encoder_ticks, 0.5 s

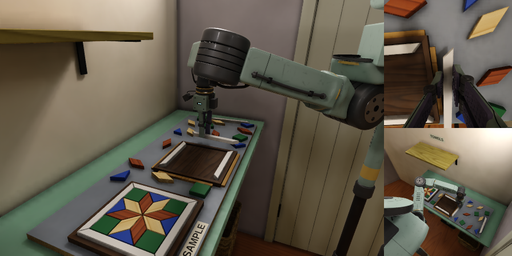R joints -42 107 94 115 76 80 -67, 652 -121 819, 0 1 -100, -8 -100 -1, 16. Torso joints 598. Base. Camera 371 670 1164, 36 -86 -37, -92 -39 2
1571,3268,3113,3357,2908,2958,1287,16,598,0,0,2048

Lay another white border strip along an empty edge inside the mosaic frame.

1488,3270,3111,3366,2908,2954,1305,9,598,0,0,2048
